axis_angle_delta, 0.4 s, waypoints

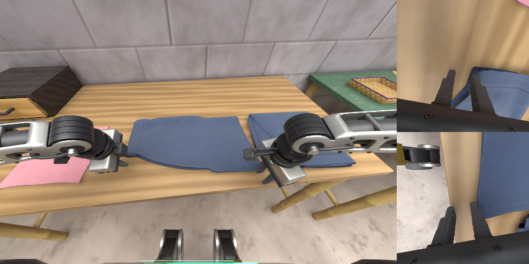R 293 -202 829, 4 0 -100, 97 25 4, 25. L 349 251 832, 30 3 -95, 95 10 30, 25. Base. Head 0 48. Camera 118 0 1226, 67 0 -74, 0 -100 0

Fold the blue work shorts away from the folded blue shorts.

right position: 0.5 -0.3 2.5; rotation: -0.02 0.38 0.92 6.4; gripper: 3.4
left position: -0.5 -0.2 2.1; rotation: -0.12 0.95 0.28 9.1; gripper: 3.5
base: 0.0 0.0 0.0
